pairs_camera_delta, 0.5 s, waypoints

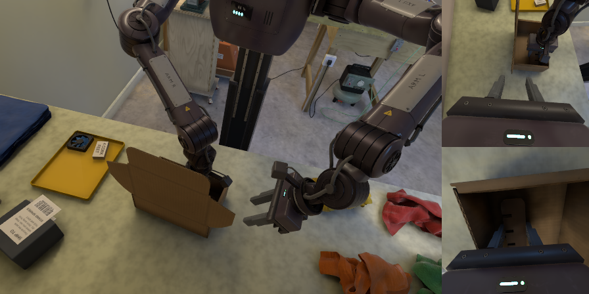R -79 153 827, -12 66 74, -37 66 -66, 43. L 72 142 586, -63 35 69, 35 -67 66, 45. Base. Camera 741, 12 -66 -74

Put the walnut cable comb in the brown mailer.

R: position x=-2 y=+0 z=+0 grip=+10 | L: position x=+0 y=-1 z=+0 rotation rx=+0.0 ry=+0.1 rz=-0.1 | base forward=+0 left=+1 turn_left=+0.0
